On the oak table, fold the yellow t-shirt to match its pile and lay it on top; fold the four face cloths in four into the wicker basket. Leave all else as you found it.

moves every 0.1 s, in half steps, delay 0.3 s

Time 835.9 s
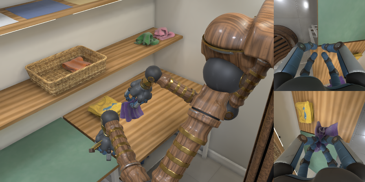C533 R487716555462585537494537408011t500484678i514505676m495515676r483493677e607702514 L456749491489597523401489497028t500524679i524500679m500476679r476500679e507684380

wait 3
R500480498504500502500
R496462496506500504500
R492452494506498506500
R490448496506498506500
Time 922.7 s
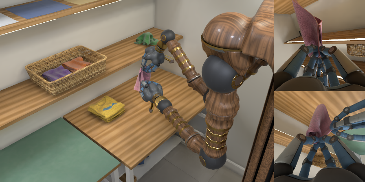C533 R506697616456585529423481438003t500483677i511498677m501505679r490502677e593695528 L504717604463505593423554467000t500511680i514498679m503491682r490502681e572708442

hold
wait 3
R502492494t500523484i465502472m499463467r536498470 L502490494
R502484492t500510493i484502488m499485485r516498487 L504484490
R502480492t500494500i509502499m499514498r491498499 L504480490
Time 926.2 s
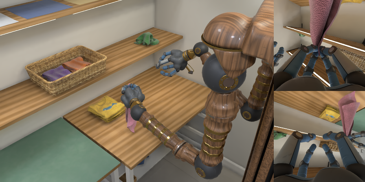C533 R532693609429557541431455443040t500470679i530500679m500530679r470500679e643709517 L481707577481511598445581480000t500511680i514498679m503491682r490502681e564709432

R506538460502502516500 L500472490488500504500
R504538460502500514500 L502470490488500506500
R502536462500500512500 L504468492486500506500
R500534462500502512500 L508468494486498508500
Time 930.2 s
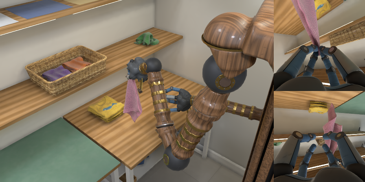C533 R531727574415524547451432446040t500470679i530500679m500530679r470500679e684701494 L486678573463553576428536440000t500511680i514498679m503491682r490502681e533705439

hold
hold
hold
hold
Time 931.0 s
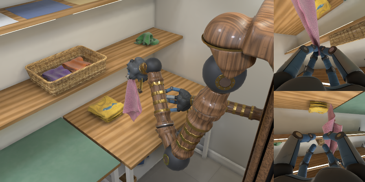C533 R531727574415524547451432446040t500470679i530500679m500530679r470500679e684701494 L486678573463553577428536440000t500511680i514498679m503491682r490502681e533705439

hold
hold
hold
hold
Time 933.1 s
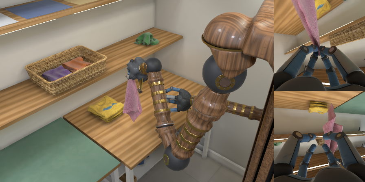C533 R531727574415524547451432446040t500470679i530500679m500530679r470500679e684701494 L486678573463553576428536440000t500511680i514498679m503491682r490502681e533705439

hold
hold
hold
hold
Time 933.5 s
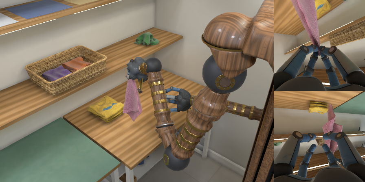C533 R531727574415524547451432446040t500470679i530500679m500530679r470500679e684701494 L486678573463553576428536440000t500511680i514498679m503491682r490502681e533705439

hold
hold
R496500492
R488504486500500502500
R484506482
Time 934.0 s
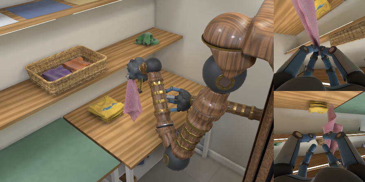C533 R531727574415524547451432446040t500470679i530500679m500530679r470500679e684701494 L486678573463553576428536440000t500511680i514498679m503491682r490502681e533705439

R482508480502498502500
R480508478502498504500
R480510478502498504500
R478510476502498504500
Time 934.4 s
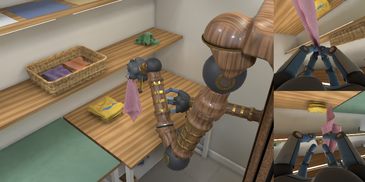C533 R529728572415524547451431446040t500470679i530500679m500530679r470500679e682702492 L486678573463553576428536440000t500511680i514498679m503491682r490502681e533705439

R474510472502498504500
R474512472502498502500
R474512472502498502500
R476512472502498504500
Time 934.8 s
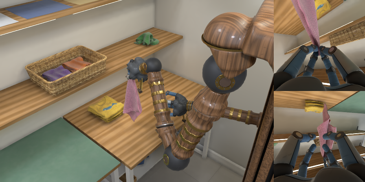C533 R524730567414520546454431445040t500470679i530500679m500530679r470500679e678702489 L486678573463553576428536440000t500511680i514498679m503491682r490502681e533705439

R476512474502498504500
R476512476
R478510476500496502500
R480508478502496504500
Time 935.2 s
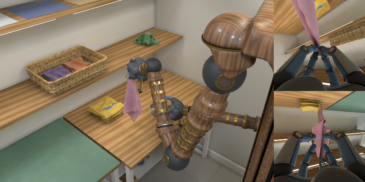C533 R518733562413518545456431443040t500470679i530500679m500530679r470500679e672703485 L486678573463553576428536440000t500511680i514498679m503491682r490502681e533705439

R482508480
R486508484
R490506484500498502500
R494502490
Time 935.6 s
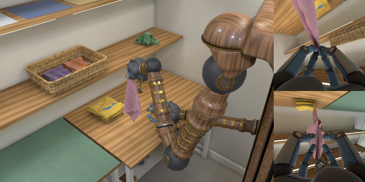C533 R513735557411515544459430441040t500470679i530500679m500530679r470500679e668703482 L486678573463553576428536440000t500511680i514498679m503491682r490502681e533705439

hold
hold
hold
hold
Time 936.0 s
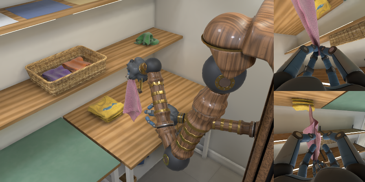C533 R510737554411514543460430441040t500470679i530500679m500530679r470500679e665703480 L486678573463553577428536440000t500511680i514498679m503491682r490502681e533705439

hold
R504500500
hold
hold
hold
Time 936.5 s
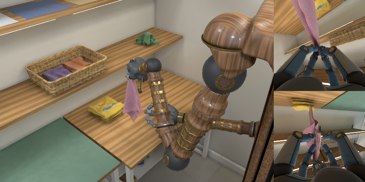C533 R510737554411514543460430441040t500470679i530500679m500530679r470500679e665704481 L486678573463553577428536440000t500511680i514498679m503491682r490502681e533705439

R494500502
R488500506
R484500510 L502498498
R480500510
R476502512
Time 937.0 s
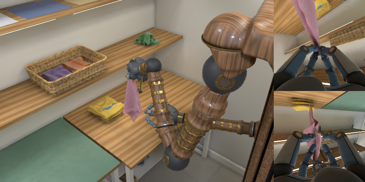C533 R509737554411514543460430441040t500470679i530500679m500530679r470500679e664704481 L486678573463553577428536440000t500511680i514498679m503491682r490502681e533705439

R476504512
R474502512
R474502512
R476502512
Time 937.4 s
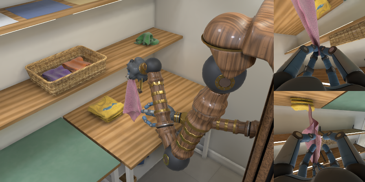C533 R505737557411514543460430441040t500470679i530500679m500530679r470500679e660705483 L486678573463553576428536440000t500511680i514498679m503491682r490502681e533705439

R480500510
R484500508
R488500508
R494500504
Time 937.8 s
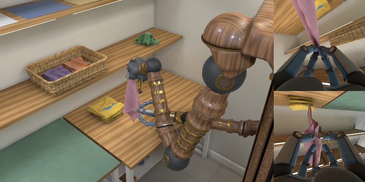C533 R499738560411514543460430441040t500470679i530500679m500530679r470500679e654706486 L486678573463553576428536440000t500511680i514498679m503491682r490502681e533705439

hold
hold
R500496500t500503500i497500500m500497500r502500500
Rt500505500i495500500m500495500r504500500
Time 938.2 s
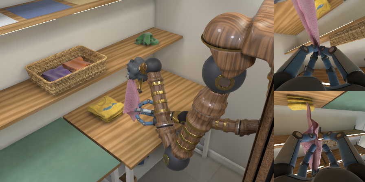C533 R495739561411514543460430441040t500470679i530500679m500530679r470500679e651707488 L486678573463553577428536440000t500511680i514498679m503491682r490502681e533705439

R500496500t500505500i495500500m500494500r504500500
R500494500t500505500i495500500m500494500r505500500
Rt500505500i495500500m500494500r505500500
Rt500505500i495500500m500494500r505500500
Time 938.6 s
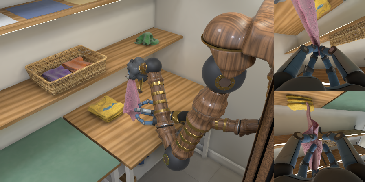C533 R495738562411514543460430441034t500473679i527500679m500527679r472500679e651707488 L486678572463553577428536440000t500511680i514498679m503491682r490502681e534705439

Rt500505500i494500500m500494500r505500500
Rt500505500i494500500m500494500r505500500
Rt500506500i494500500m500494500r505500500
Rt500506500i494500499m500493499r505500500
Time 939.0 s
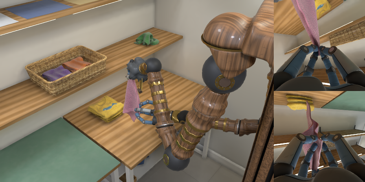C533 R495738562411514543460430441021t500479679i521500679m500520680r478500679e651707489 L486678573463553577428536440000t500511680i514498679m503491682r490502681e533705439

Rt500506500i494500499m500493499r505500500
Rt500506499i493500499m500493498r506501499
Rt500507499i493499499m500492498r507501499
Rt500503499m500496498r508501499
